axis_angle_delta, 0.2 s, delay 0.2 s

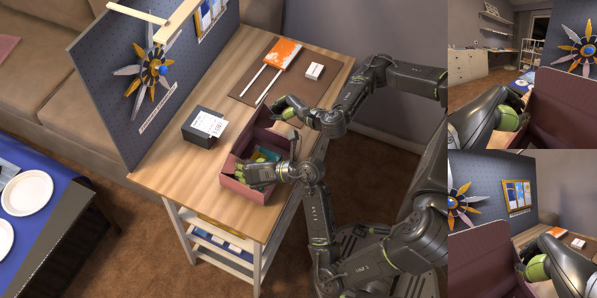R 544 -49 184, 68 30 -66, 55 -81 20, 1, tips 19 41 124, 20 62 128, 4 51 125, -12 50 121, -28 49 109. L 537 151 178, 67 -32 -67, -56 -80 -19, 1, tips 19 -43 124, 20 -64 128, 4 -54 125, -13 -51 121, -28 -50 110. Base. Camera 212 681 1222, 32 -44 -84, -86 -51 -6

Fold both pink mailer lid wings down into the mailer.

right position: -3.0 0.6 -2.8; rotation: -0.03 -0.99 0.10 17.6; gripper: 0.0; thumb: -0.6 0.3 -0.1; index: 0.0 -1.5 -0.4; middle: 0.0 -0.1 -0.1; ring: 0.0 0.0 0.0; little: 0.0 0.0 0.0
left position: -2.8 -0.2 -3.3; rotation: -0.01 -1.00 -0.09 18.3; gripper: 0.0; thumb: -0.7 -0.3 -0.2; index: 0.1 1.7 -0.5; middle: 0.0 0.3 -0.1; little: 0.0 -0.1 0.0
base: 0.0 0.0 0.0
